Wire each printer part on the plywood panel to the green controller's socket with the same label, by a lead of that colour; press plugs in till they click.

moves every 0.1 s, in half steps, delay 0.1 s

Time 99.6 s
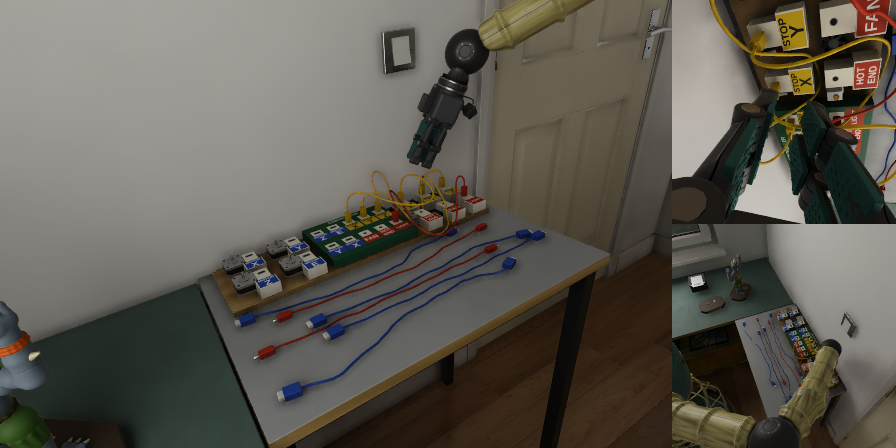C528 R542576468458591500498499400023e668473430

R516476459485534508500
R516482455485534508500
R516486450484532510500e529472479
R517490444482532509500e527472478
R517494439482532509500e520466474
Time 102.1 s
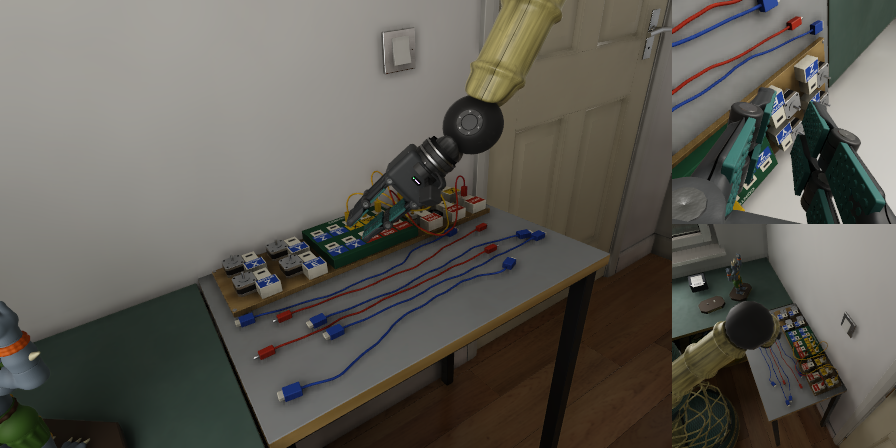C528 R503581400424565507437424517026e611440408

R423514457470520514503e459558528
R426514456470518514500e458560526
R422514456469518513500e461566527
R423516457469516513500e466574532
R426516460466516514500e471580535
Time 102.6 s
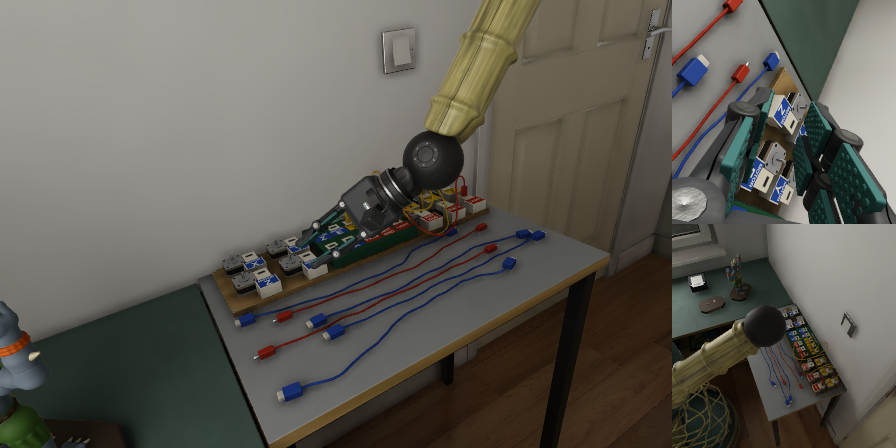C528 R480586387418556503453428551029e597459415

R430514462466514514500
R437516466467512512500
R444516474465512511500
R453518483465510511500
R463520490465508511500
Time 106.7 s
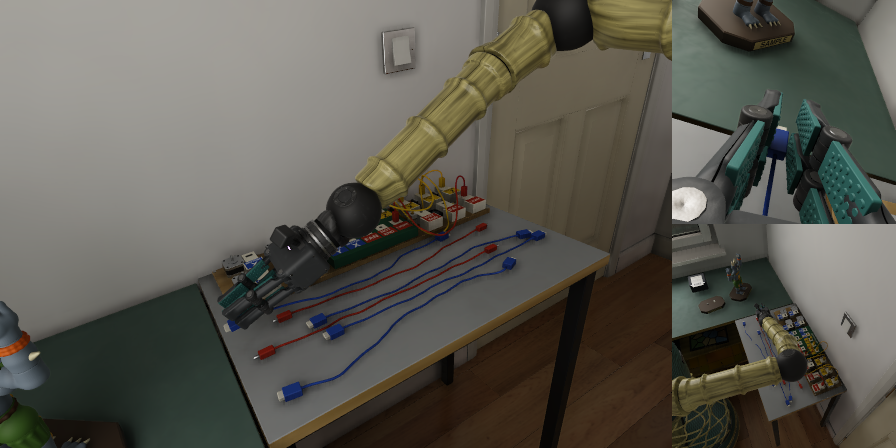C528 R454595365420547464453486587016e596510432

R515476391520478492500e421382435
R519476397522476491500e425376426
R526476414525472490500
R532478433525470490500
R538480456526470493500
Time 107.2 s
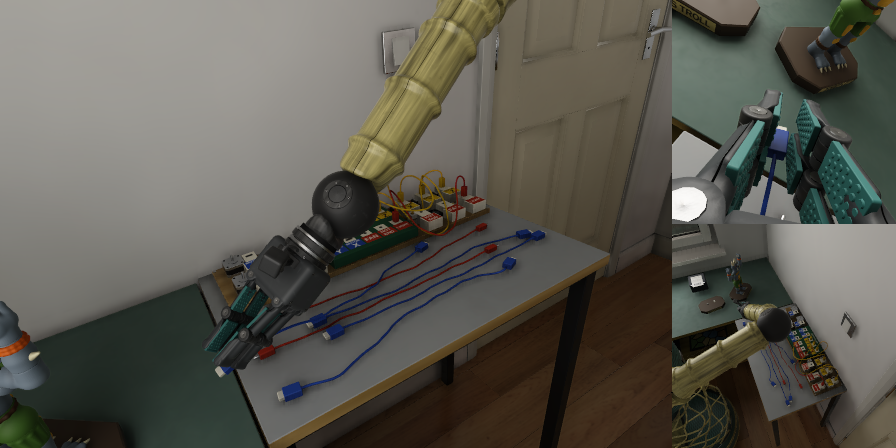C528 R460589339432561458434474570016e578480416

R541482476526472493500
R542484492526470493500
R539486507525470495500
R532490516527472496500
R526494524527472496500
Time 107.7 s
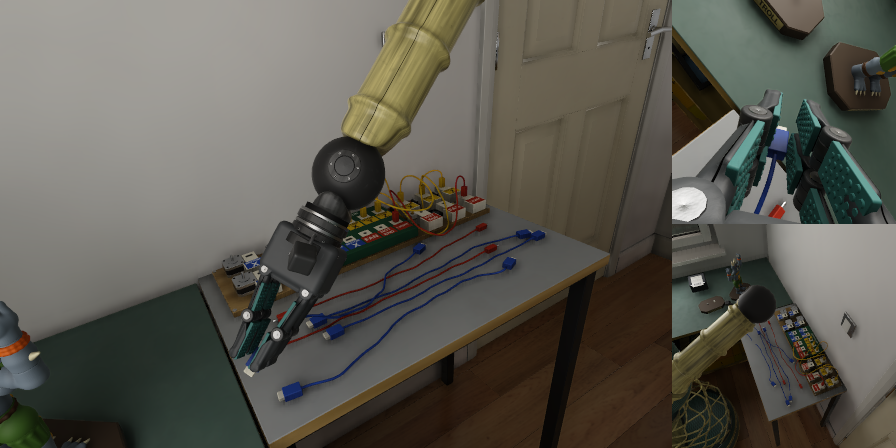C528 R471584336448575459416463539016e576456401

R518496531527472496500
R512498538529472497500
R507502544529472497500e498476477
R502504548529472497500
R498506553529474497500
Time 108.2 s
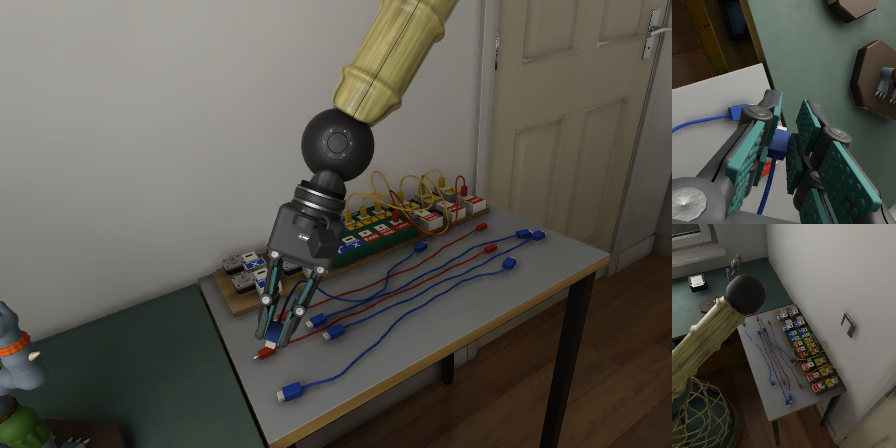C528 R475584347461586468408460505016e576449395

R494506555530476498500
R492506559532476498500
R488508563533476497500
R485510569532478494500
R482512571532480494500e467492459
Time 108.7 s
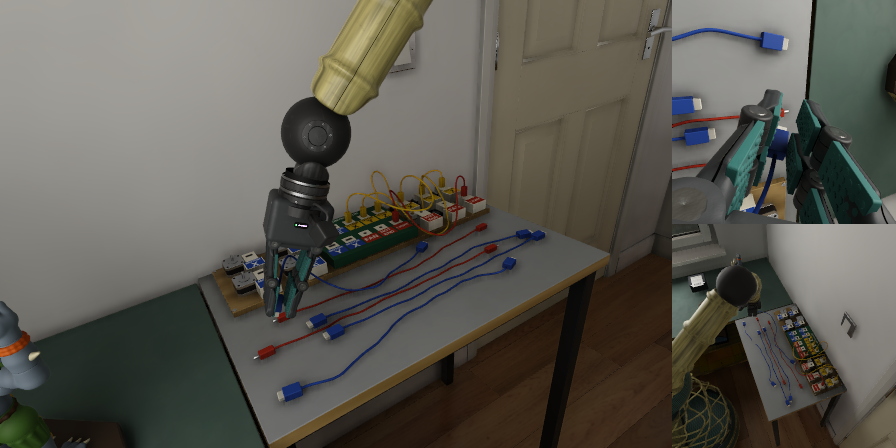C528 R472586362468593483409465477016e573445389

R480514575535482493500e461492453
R479516577536484491500
R474518581537486490500
R468522585538490488500
R460526587534494486500e432532443
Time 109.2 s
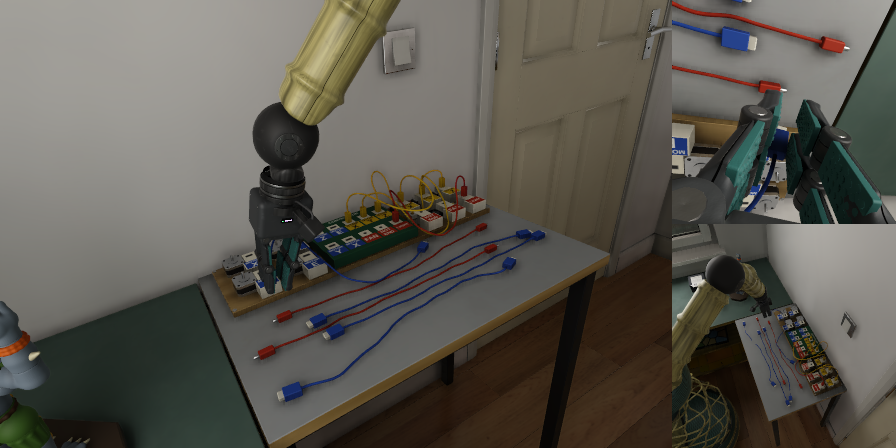C528 R466591385478597512413486453016e558445374

R456530583530498486500e445554481
R460524569521502490500e469556518
R472514551511502496500e490544533
R485502526e499524524
R495500509e500508509
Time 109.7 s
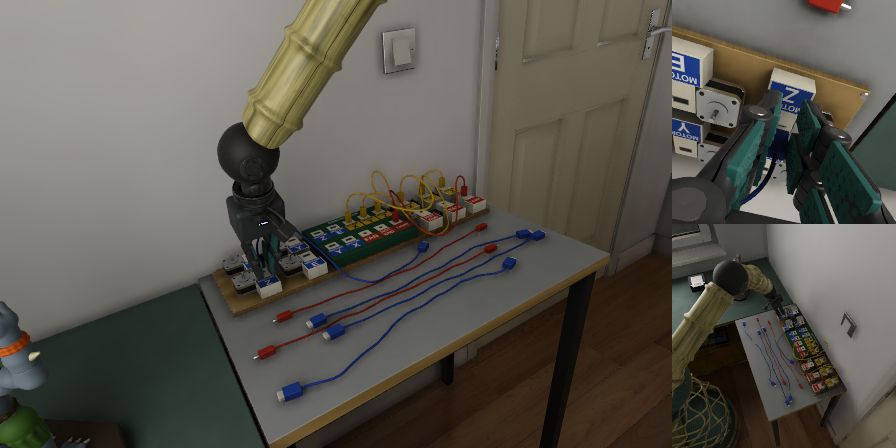C528 R457596401485595526413500451016e552457377

Re498500499
R501502498
hold
R500504500e501506507
R501508503503502499500e501512512
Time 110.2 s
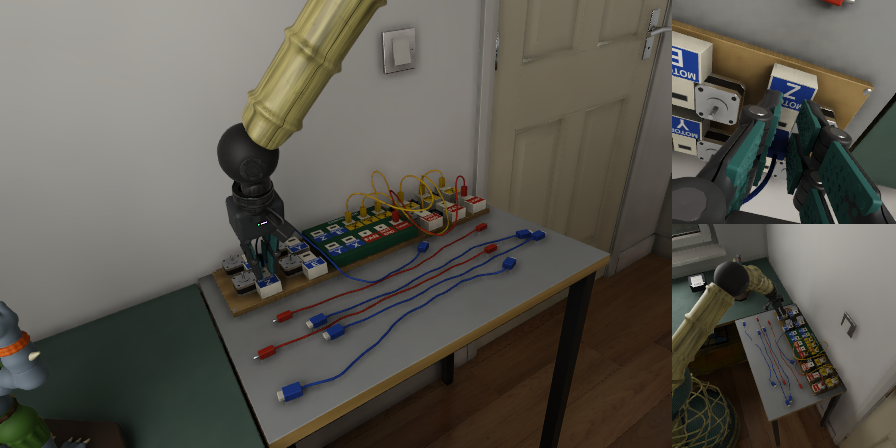C528 R457596401485595526413500451016e552457377

R501512503e501514516
R500514500500500500500e501514516
R498516499e498516513
R499522497498500499500
R501530498496500498500
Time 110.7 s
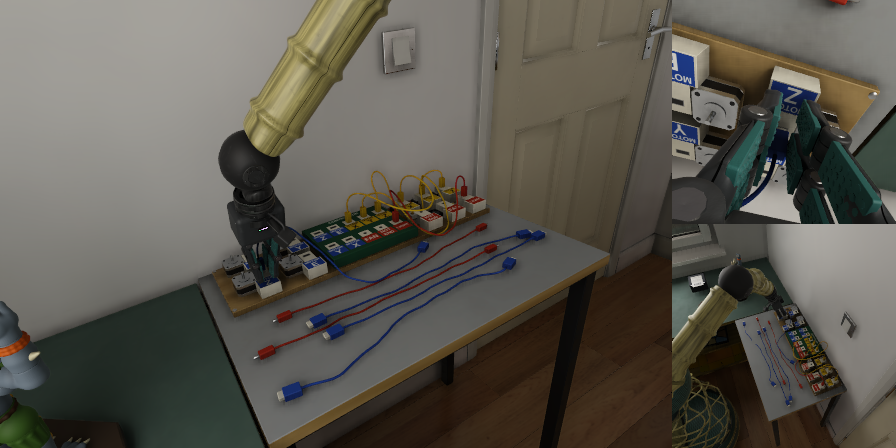C528 R457599401485595528412500452016e551461380

R501532498495500497500
R501526498
R501522498
R501512498496500498500
R501504498498500499500
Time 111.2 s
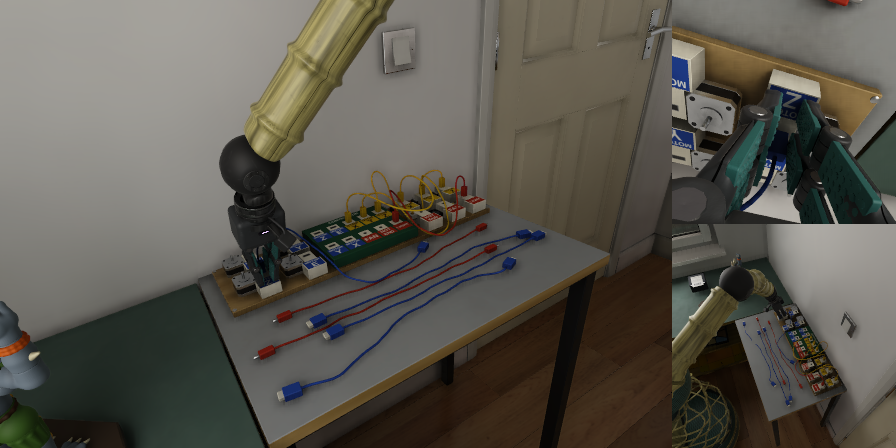C528 R457600402485595527412500452016e551461380

R501502498
R501502498500500500500
hold
hold
R501502498500500500510
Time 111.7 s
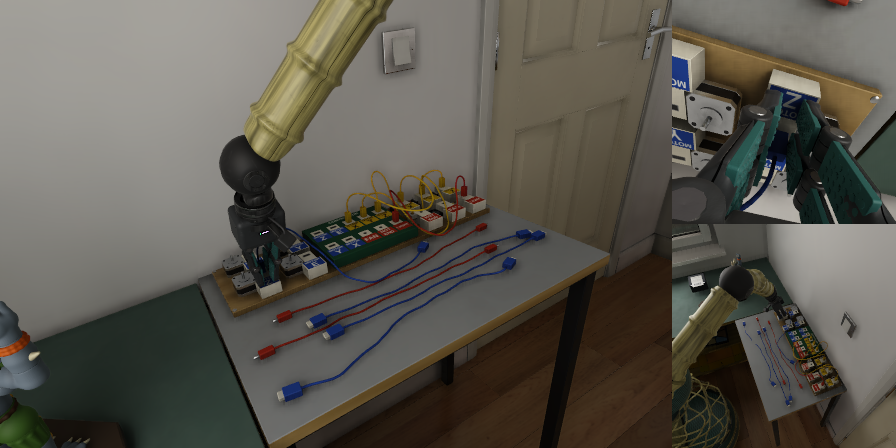C528 R457600402485595527412500452016e551461380

R501502498500500500509
hold
hold
R501498498499498497500
R504480497500496491500
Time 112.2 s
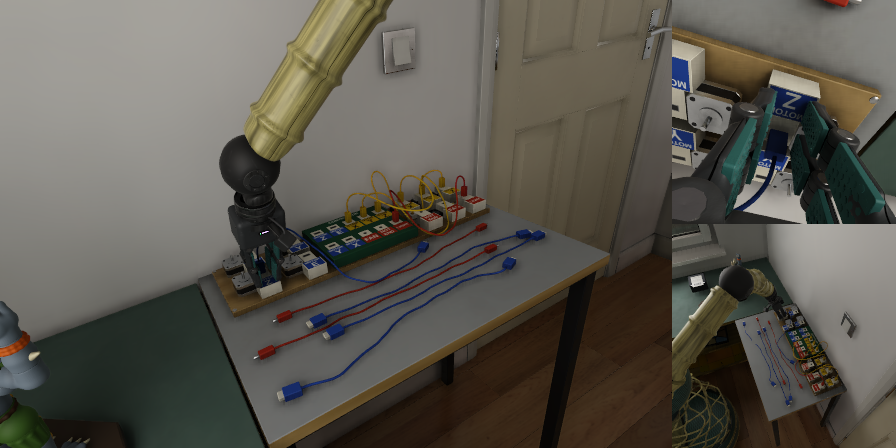C528 R457600401485595527412500452025e551461380

R505454496499492484500
R505426494498486477500e524486519
R507408490498482470500e522484514
R510406489497480467500e515484505
R510414485497478467500e506488496
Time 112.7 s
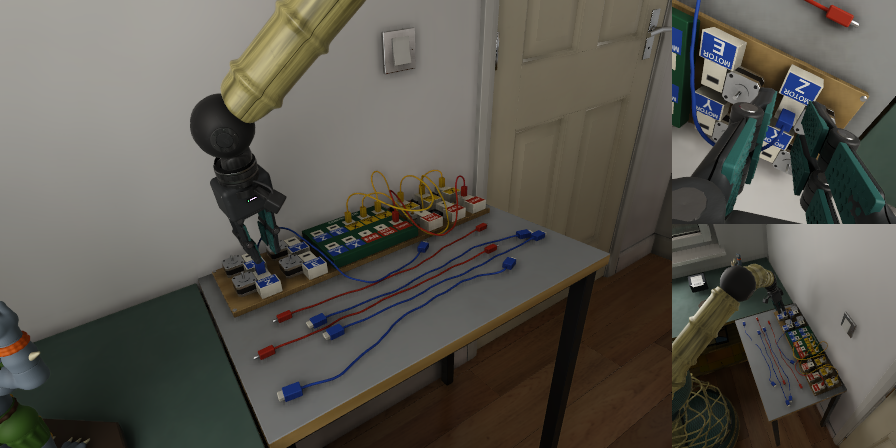C528 R459584400501597525420516442025e555458382

R511428483496478469500
R512446481496478469500
R515460479494476468500
R515472474493476470500
R517484475495476470500
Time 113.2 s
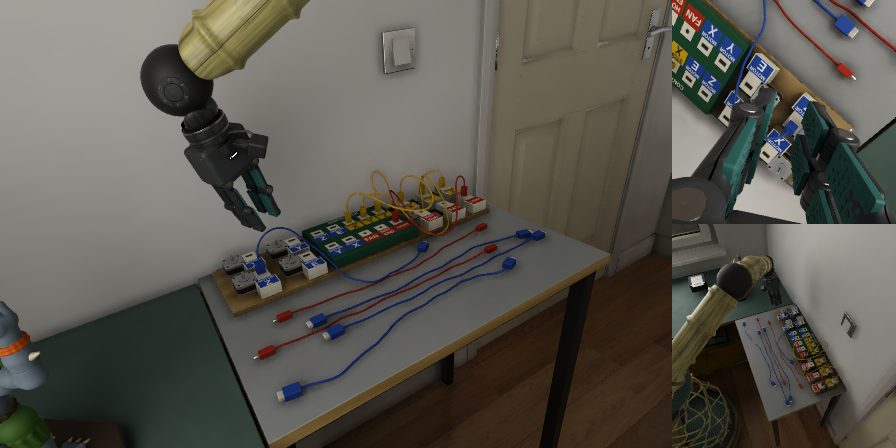C528 R462567394525594523444534424025e554456380

R521494477495474470500
R526500484492474471500e487518500
R535504493492474471500e495516506
R541508503493474474500e498510508
R547512508493472474500
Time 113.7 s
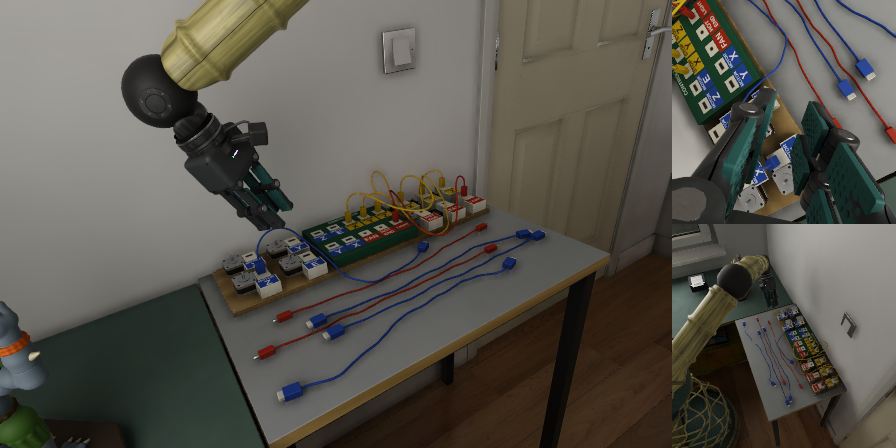C528 R469567391541587525471539413025e552459379

R553514516493472474500
R556516522493474474500
R562518527493472474500e513506522
R569522533493472474503
R570526535493472474500
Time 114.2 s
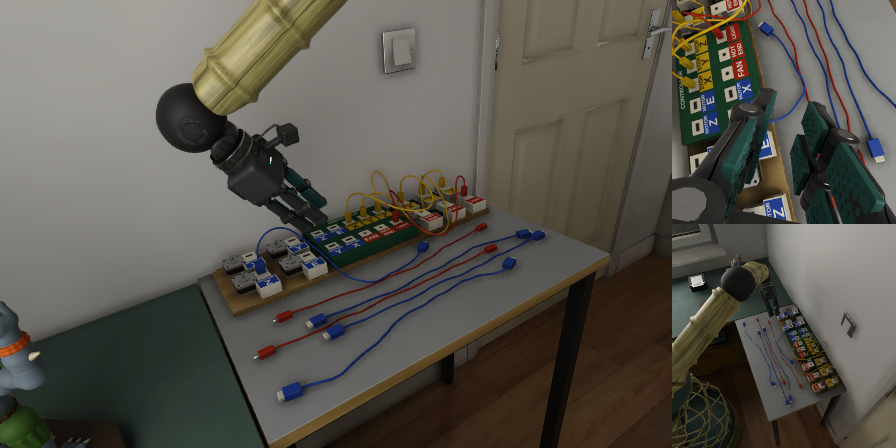C528 R486572397554577533507535407027e555460384

R570524538493472474500e517500520
R573524537495472475500e520500523
R575526538497472476500e519498521
R577528539497470476500e518498518
R577528539498470474500e515498514
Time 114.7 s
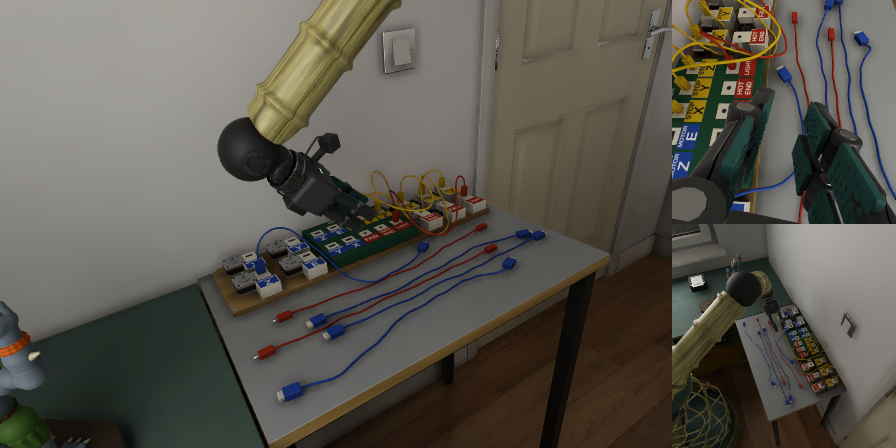C528 R504579406560567544536526410028e559460388

R577530539498472474500e512500513
R577530539499472475500e508502511
R573534537502472474500e502506505
R564536533503472472500e491512500
R550538530505474473500e477522493
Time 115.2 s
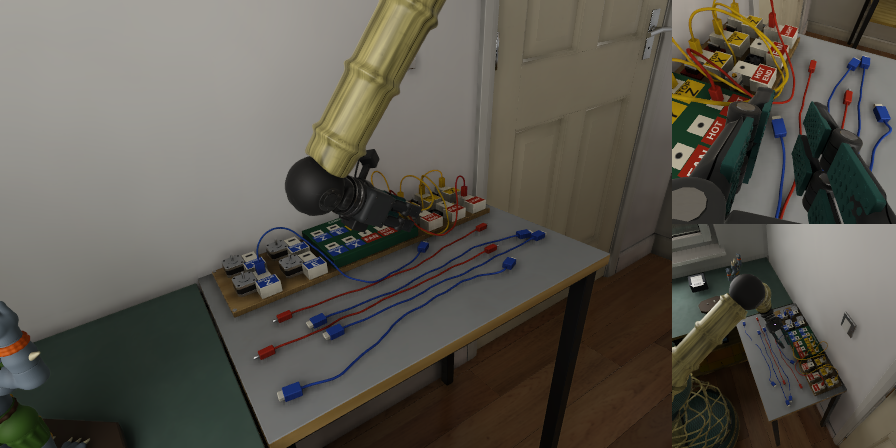C528 R526588418561551561566512426028e561461392

R536542527509476473500e464532486
R520546523514476473500e448550478
R505548516515478474500e452568489
R496542512515484479500e467574508
R495534509513488484500e474562507
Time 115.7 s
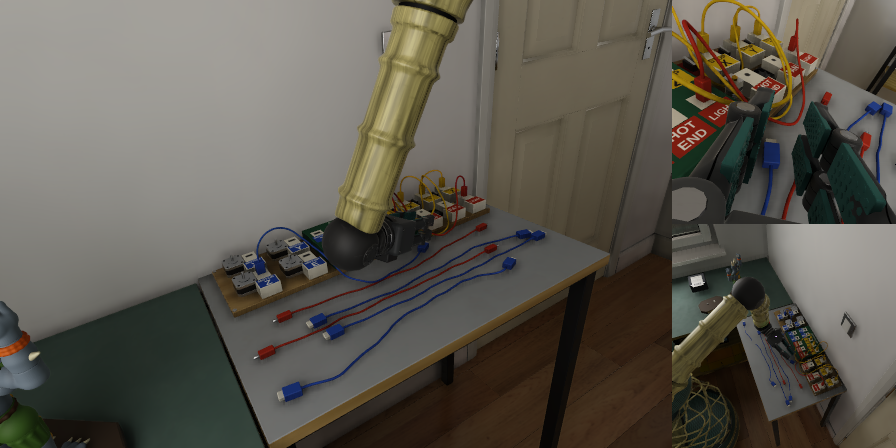C528 R531600424557529577580501441028e551475390

R495518504507494490500
R496506498
hold
hold
hold
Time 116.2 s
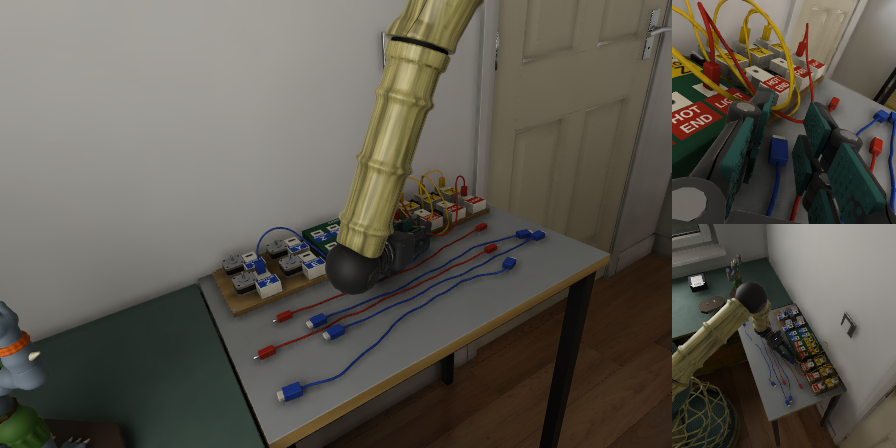C528 R531602424556524580582500443028e549479390

hold
R505504503
R511510505
R512516506500498500500
R511518505
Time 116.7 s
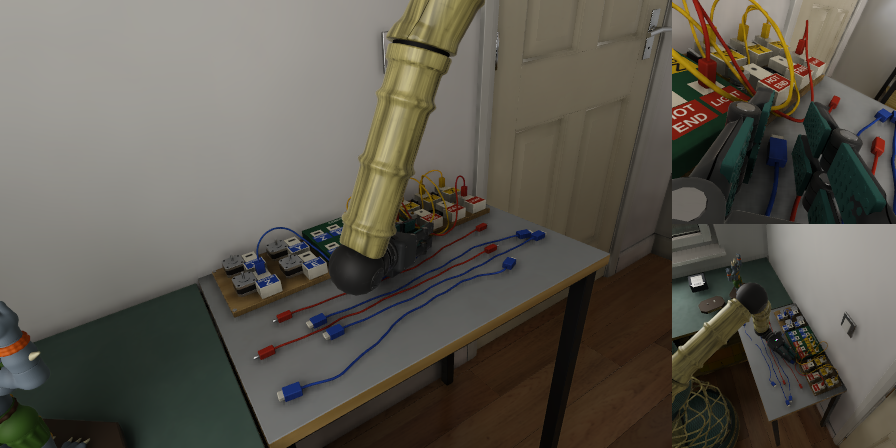C528 R532604425555524580582500443028e549480390

R508516502
R502512501
R500506500
hold
hold
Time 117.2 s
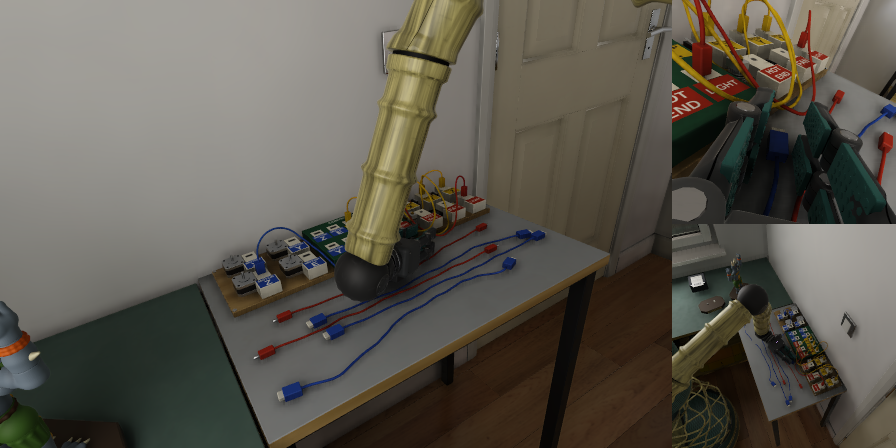C528 R533607426555524580583500444028e548482390

R500500500500500500472
hold
hold
hold
R500490500498504504500e512492508
R502474501495508506500e525476517
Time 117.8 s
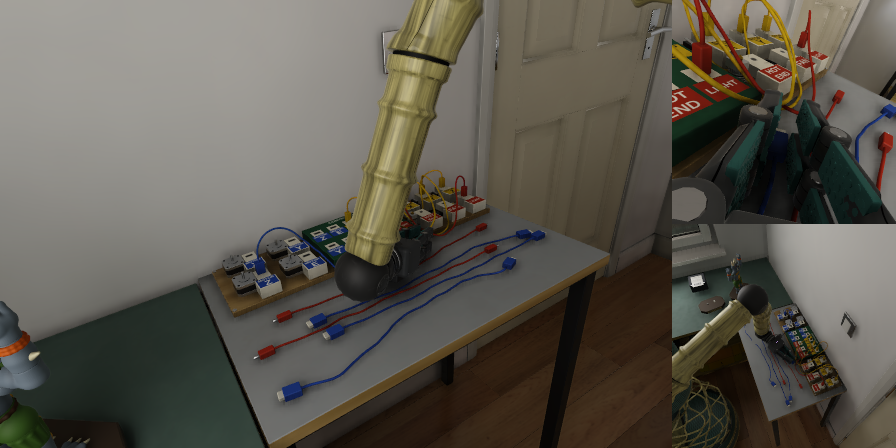C528 R533607426555524580583500444016e548482390

R499464502492516512500e533464519
R494462499489524517500e542466528
R487468495488530519500
R483476494490532520500
R482484491494532521500
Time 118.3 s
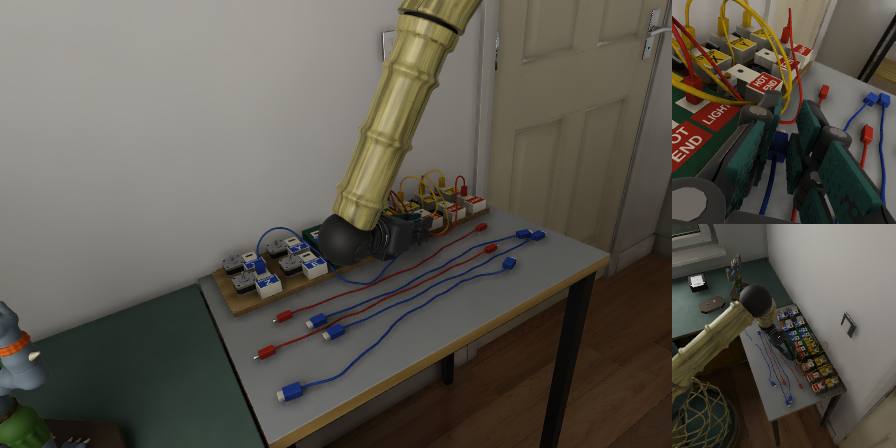C528 R532599425564537567572504430016e557475397

R482486491496534521500
R480488490498534521500e524502523
R481490488501532521500e522504523
R480492487503532521500
R480492486503532520500
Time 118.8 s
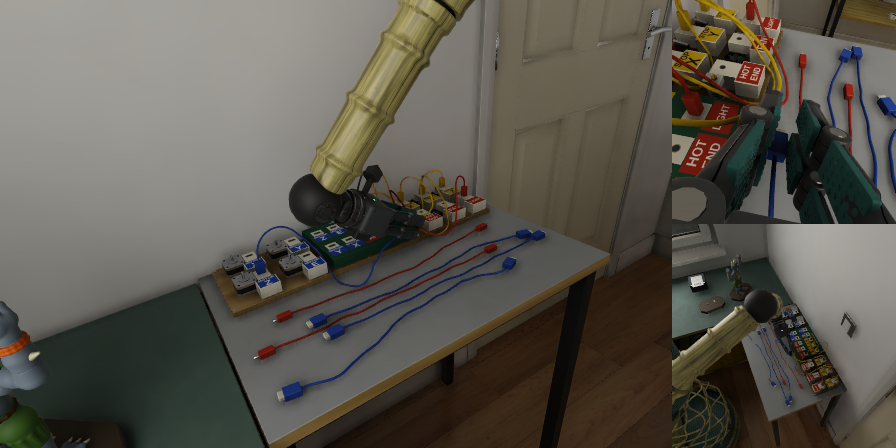C528 R527596423572552545546513412016e564474402

R479492485505532521500
R480492486507532522500
R480492486508532520500e515496510
R479494485510532521500e515496510
R477496484510532521500e512494506
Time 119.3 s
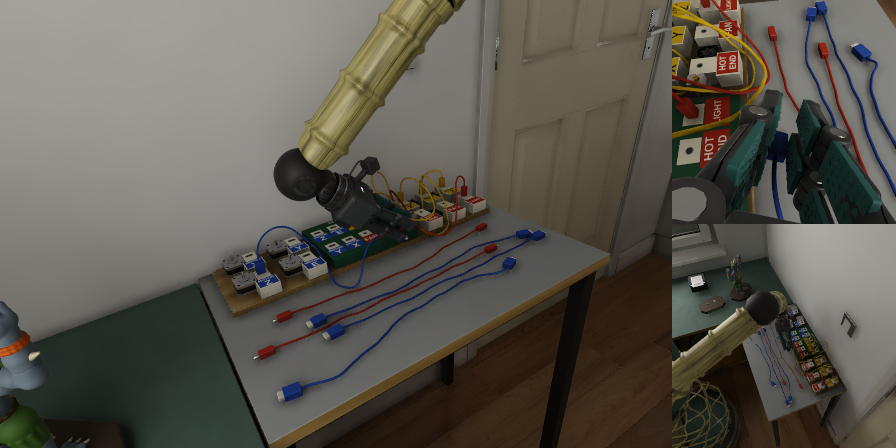C528 R521593419572564527514524404016e567473404

R478494482511532522500e512488504
R480494483511530522500e514484503
R480494483513528522500e513484502
R477494484513528522500
R477494484513528522500
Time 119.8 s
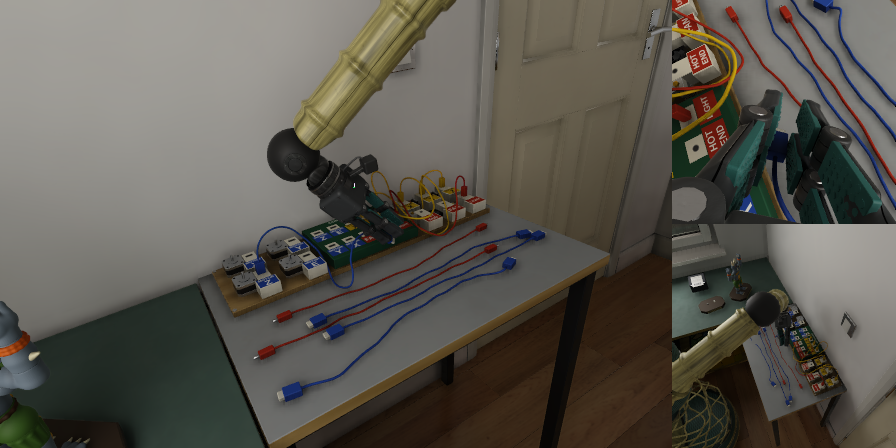C528 R515592414563577515478535409016e570469405

R476496486514528525500
R475498487514528525500
R476496490513526527500
R476498490513524527500e520478501
R475498492512522529500
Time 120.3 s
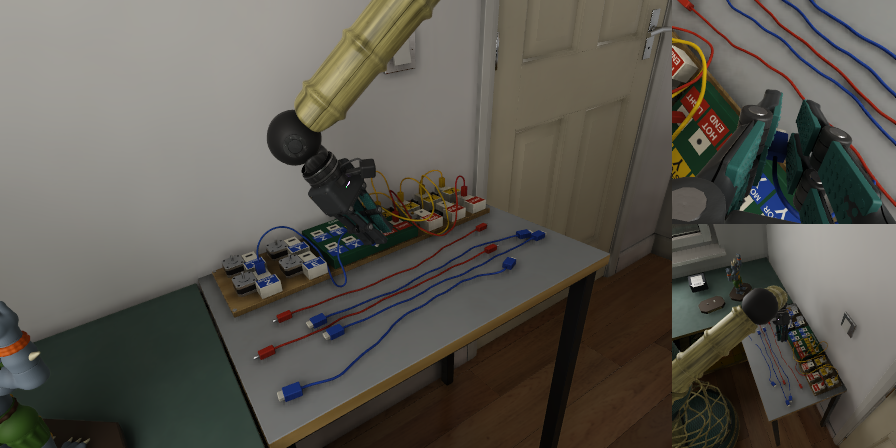C528 R508591410547588511448538423016e574463404

R471498494511522530500
R470500498513522531500
R470502502513520531500
R469502509511518532500
R467504517509516536500e522484505
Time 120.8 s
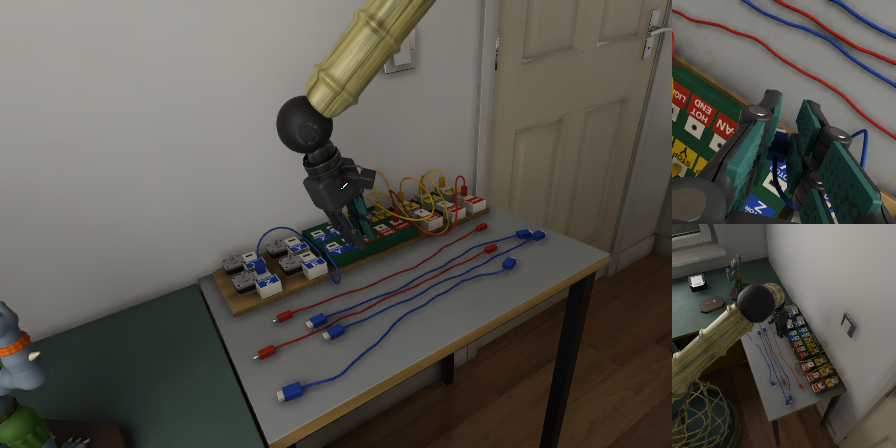C528 R501592410526595515427530439016e577457402

R461508536507512535500e521494511
R454512560506510532500e516510517
R451516578505508530500e512524524
R450520589504506527500e510534530
R456516583504504522500e508536529
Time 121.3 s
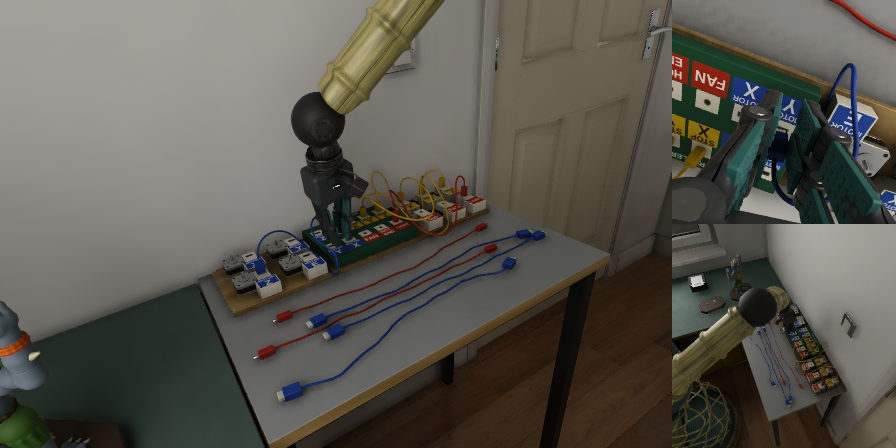C528 R489595424497598519414508450016e581460407

R466510563503502515500e504530522
R479504541503500508500
hold
R498500504
R500500500
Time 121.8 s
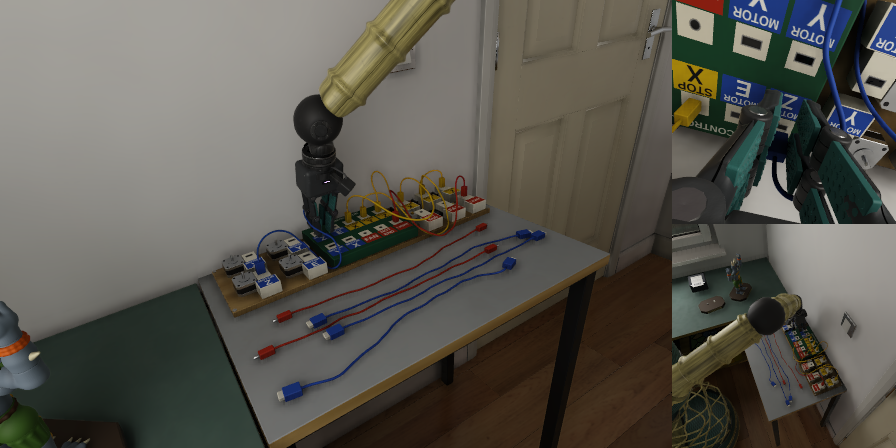C528 R482597436488597521413500451016e582465411

hold
hold
R500508500
R498516499502500501500
R498522499
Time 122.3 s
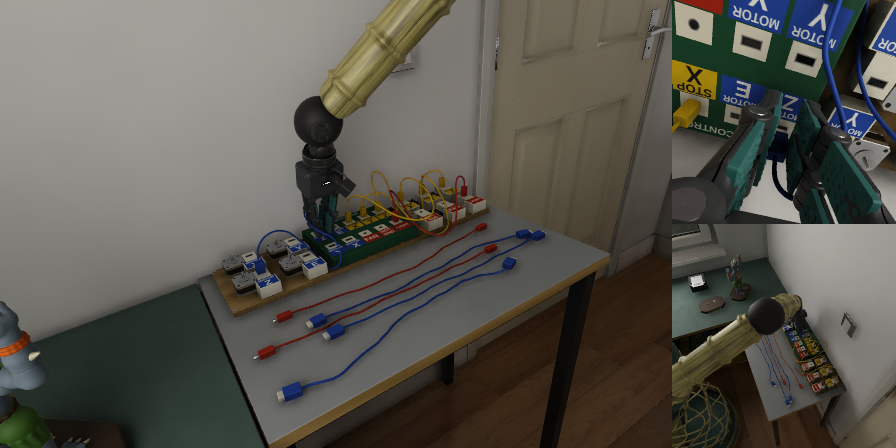C528 R482599436488597521413500451016e581465410

R500522500500500500500
R500526500496500498500
R500530500495500497500
hold
R501522498
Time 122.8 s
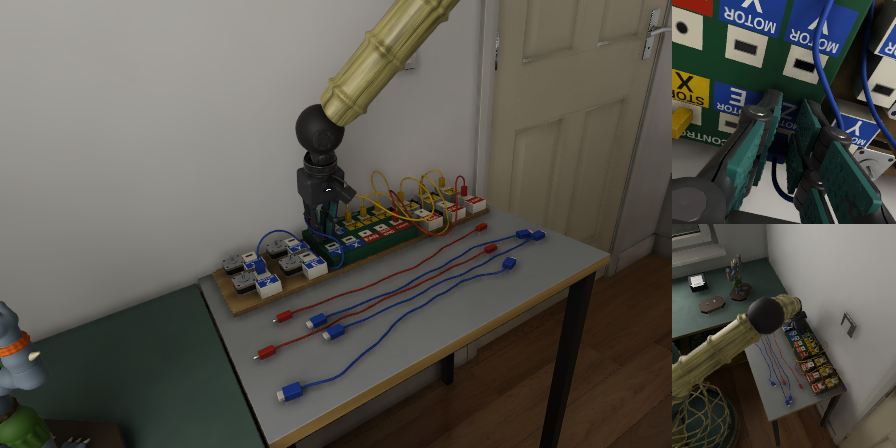C528 R482601436488597522413500451016e579467410

R501512498496500498500
R501504498500500500500e504504505
R501502498e504504505
Re501502503
hold
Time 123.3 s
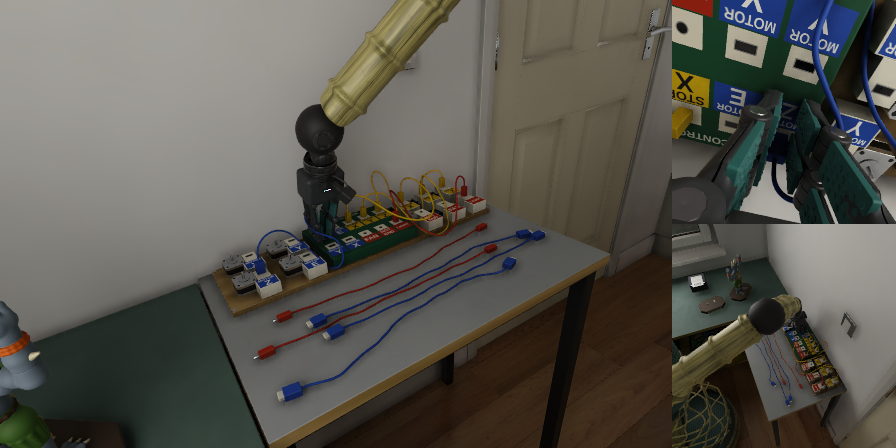C528 R482601436488597522413500451016e580467411

hold
R500500500500500500510
R500500500500500500509
hold
hold
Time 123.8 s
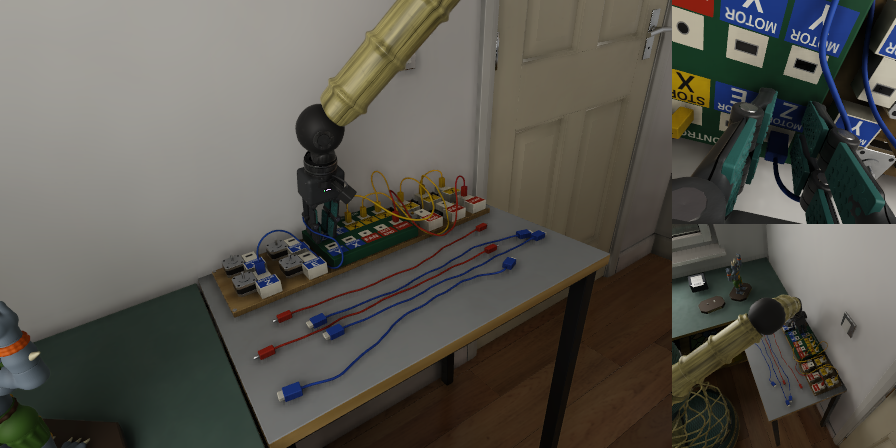C528 R482600436488597522413500452024e580466411

R501498498498500499500
R502476496495502502500
R503448495489504504500
R505416489482506504500e564480524
R508402484477508506500e577482530
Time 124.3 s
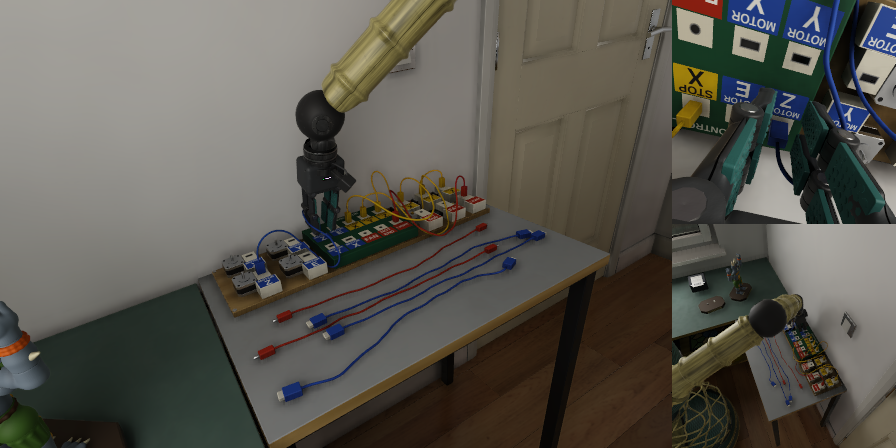C528 R483591435486598514411495454025e588464414

R514396476471510508500e584480529
R520402461469514509500e583480527
R530424441467516508500e579486525
R538448430466518505500e574492522
R541476420466520505500e566500520
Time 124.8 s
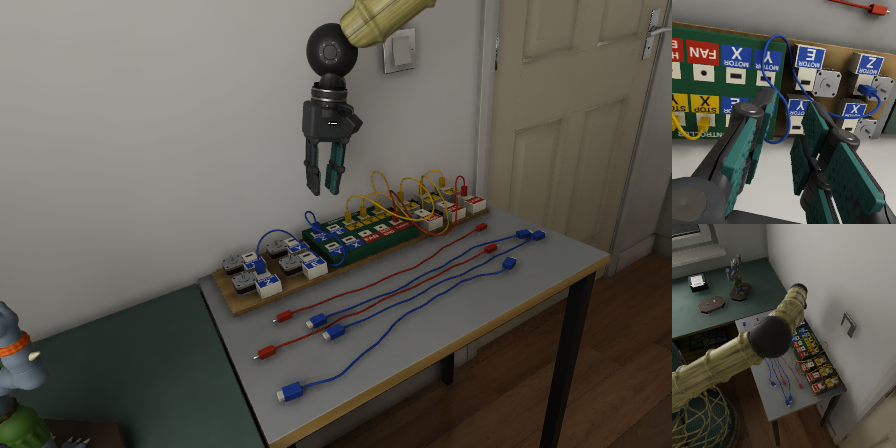C528 R488570425480598493408479468025e605459419

R538494416466522505500e559510521
R527504421466522505500
R518512430465524502500
R509518442466524501500
R502522447468524502500
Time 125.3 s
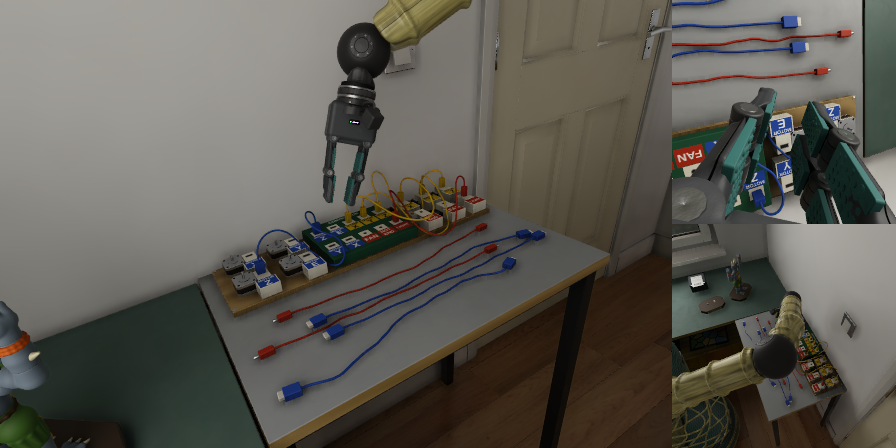C528 R496569405473591469405470496025e618461424

R499524450470526502500
R495524453470526502503e518548527
R493526456470526502500
R490528461470526502500
R489528461471528503500
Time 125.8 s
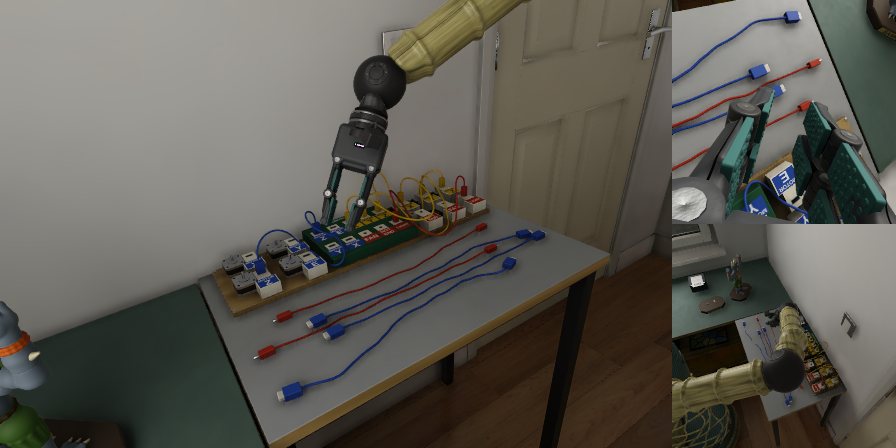C528 R495575393462580453408471527028e623471430

R488530462471528503500
R489530465470526505500
R490530466470526505500
R489530470472528506500
R490532470471528508500
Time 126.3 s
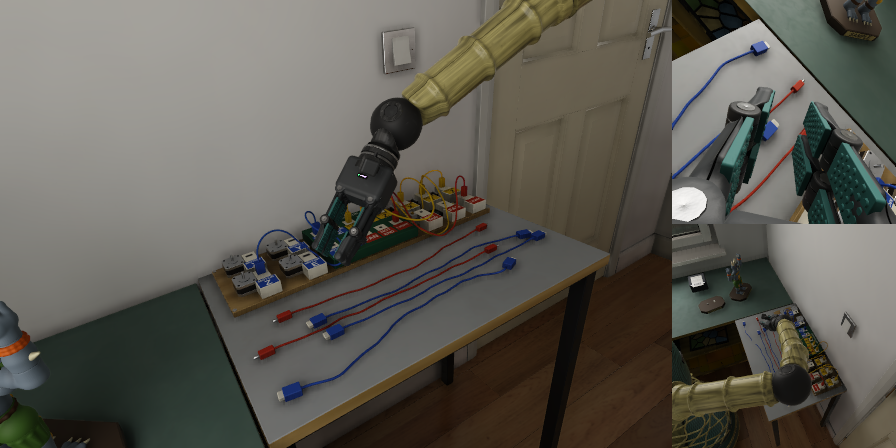C528 R491584382445563446421480558028e626489436

R491534473470526510500
R492536480472526511503
R491538487471526512500
R491538491472524515500
R493538501474522516500
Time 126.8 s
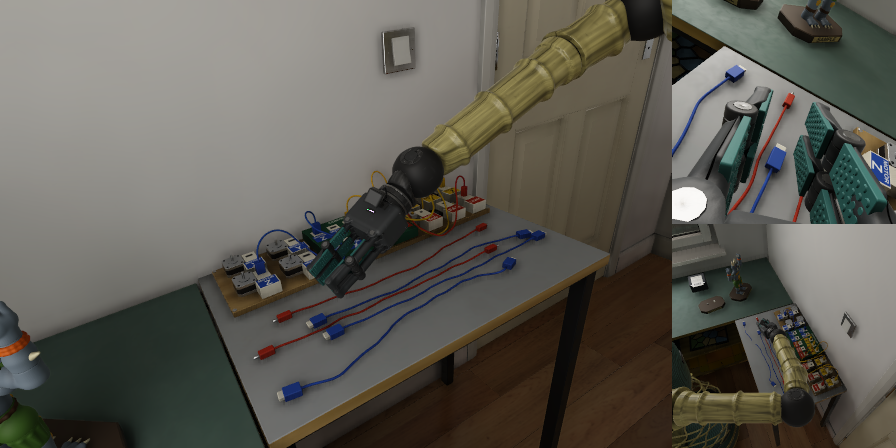C528 R489593377427543447438492578031e635519441

R494538508477520515500
R493534510479518514500e547634488
R495530506482514513500e540618482
R497520505488510510500
hold
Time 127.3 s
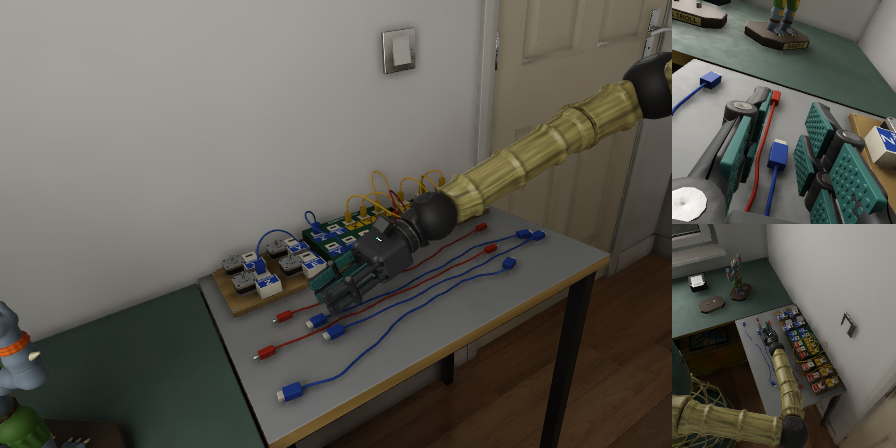C528 R487601379416526452450500587031e645546440

R500502500
hold
R500500500
hold
R498500499
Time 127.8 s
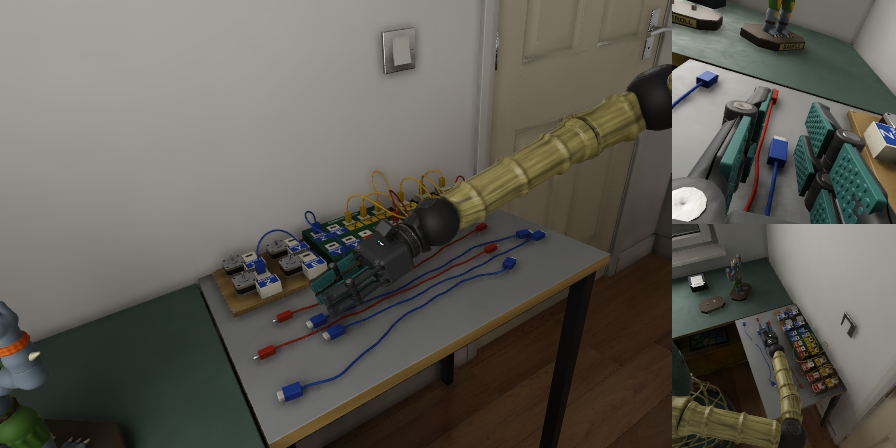C528 R488602379415525453451500587031e647551438

R492504498
R487508498
R485512499
R487516498
R492516498
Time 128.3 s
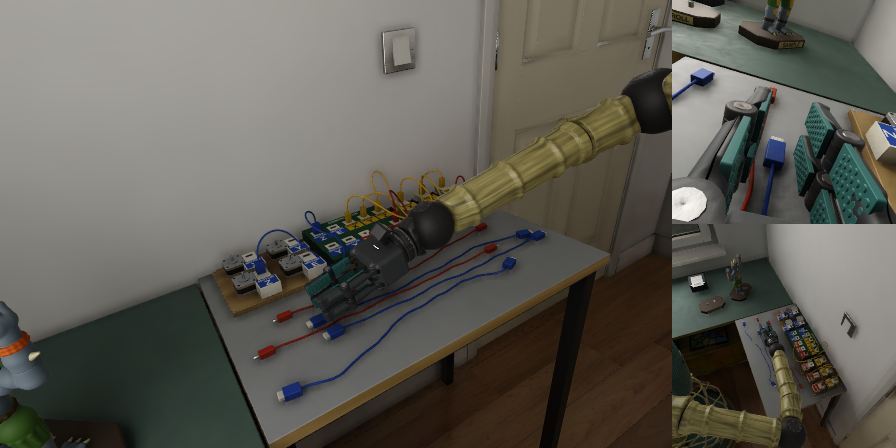C528 R485604379416525452451500587031e644553438

R498512499
hold
hold
hold
R500500500500500500487
hold
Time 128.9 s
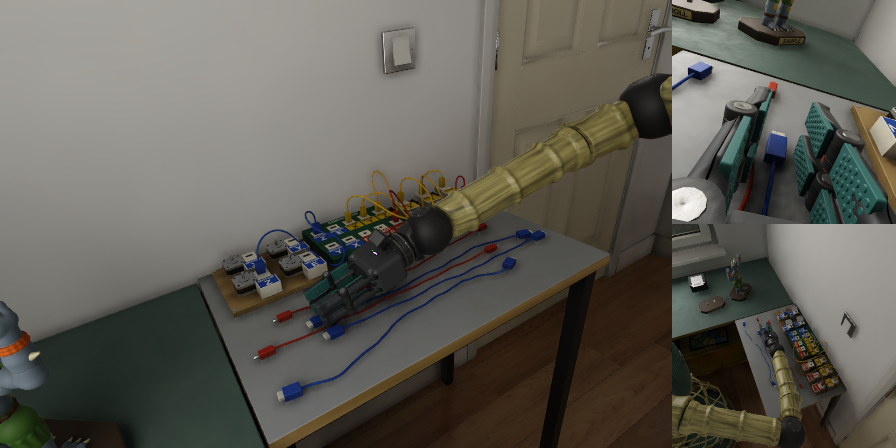C528 R484606379416525452451500587031e644555438

hold
R498498499
hold
R500502500
R500506500500500500482
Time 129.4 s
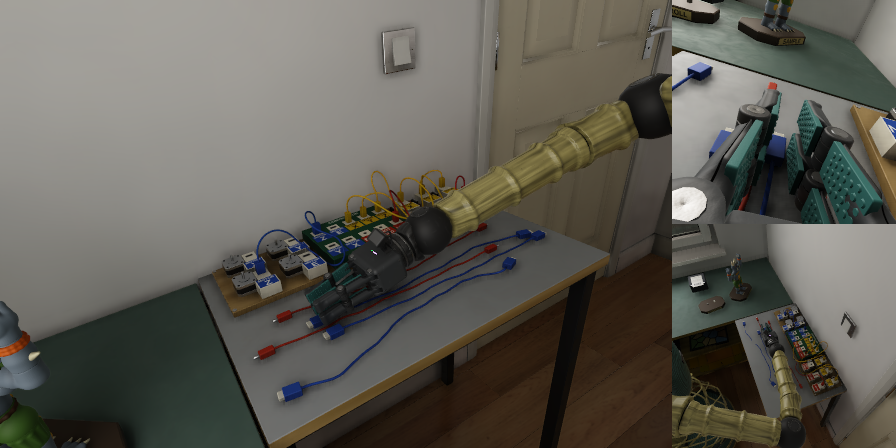C528 R484606379416524452451500587018e643554438

R500506500
hold
hold
hold
R498490499503498499500
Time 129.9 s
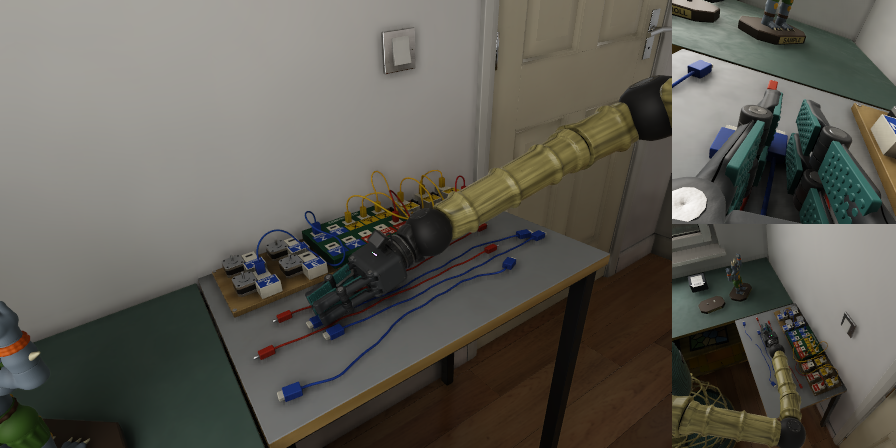C528 R484606379415524452451500587016e644555437

R496470498507494495500
R496454500512490490500
R493450505514486487500
R491452509516482486500e447362511
R489452517521478486500
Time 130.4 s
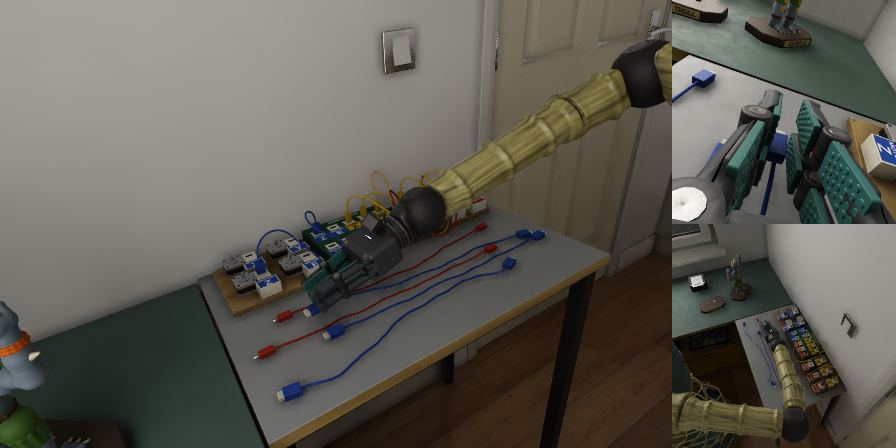C528 R483597380421534448444497583016e635530441

R489454521523476485500
R487454525526474484500
R487454525527474487500
R486458527528472489500
R488462528528470489500e451416473
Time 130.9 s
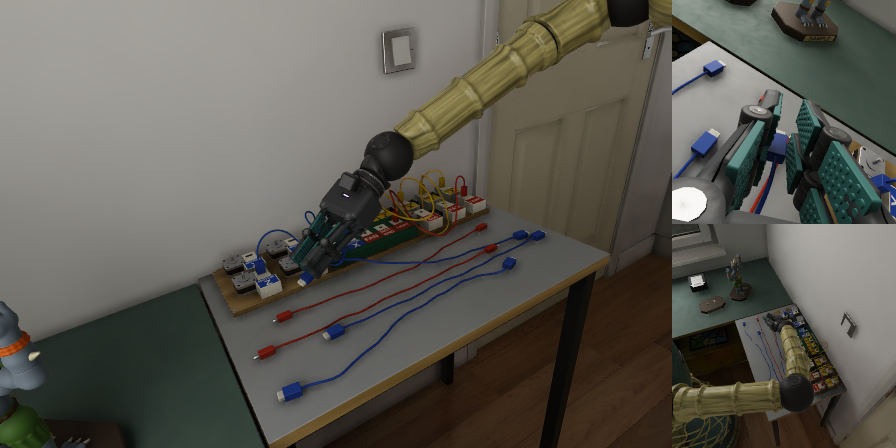C528 R481586385437552443428488568016e623501438

R488468528529470492500
R490474529528472494500
R491478527527472496500
R493484528529472497500
R493490528528472498500
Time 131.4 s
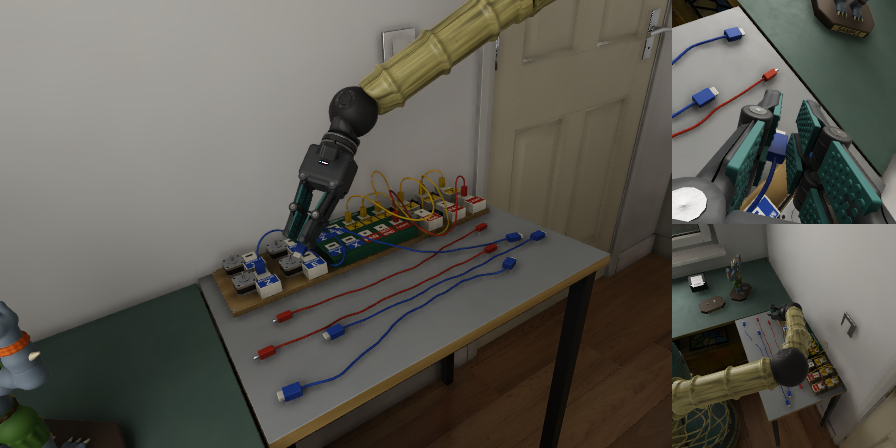C528 R478578394458572445411478540016e609482430

R494492529528472498500
R494496529530472499500
R494498530530472499500
R494502530530472499500e470478480
R495506531530474499500e472476479
